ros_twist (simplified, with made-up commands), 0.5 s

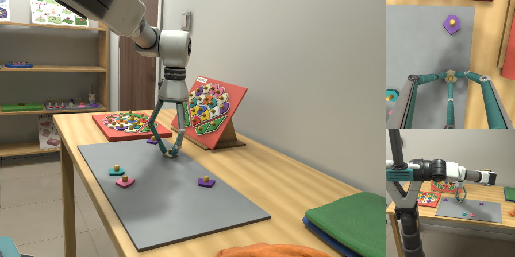R 485 -375 808, -1 0 -100, 76 -65 0, 23, tips 0 -18 200, 15 9 200, -15 9 200. Base. Camera -68 -1098 1125, 63 73 -26, 76 -64 6

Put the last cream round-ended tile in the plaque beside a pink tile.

twist: {linear: {x: 0.001, y: -0.001, z: 0.000}, angular: {x: 0.00, y: 0.00, z: 0.00}}
gripper: {position: 0.007}
thumb: {thumb_x: 0.000, thumb_y: 0.018, thumb_z: 0.000}
index: {index_x: -0.016, index_y: -0.010, index_z: 0.000}
middle: {middle_x: 0.016, middle_y: -0.010, middle_z: 0.000}
cmd_vel: {linear: {x: 0.000, y: 0.000}, angular: {z: 0.000}}
